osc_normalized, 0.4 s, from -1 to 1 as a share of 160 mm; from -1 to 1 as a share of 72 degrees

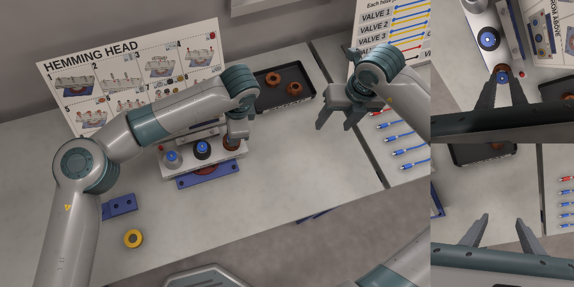R 519 -498 184, 0 0 -100, -27 -96 0, 66. L 564 -229 148, 0 0 -100, 99 -12 0, 26. Base. Camera 233 -95 959, 37 -9 -93, -24 -97 0

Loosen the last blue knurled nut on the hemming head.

[0.000, 0.000, 0.000, 0.000, 0.000, 0.000, -0.02, -0.001, 0.002, -0.004, 0.000, 0.000, -0.054, 0.35, 0.000, 0.000, 0.000]
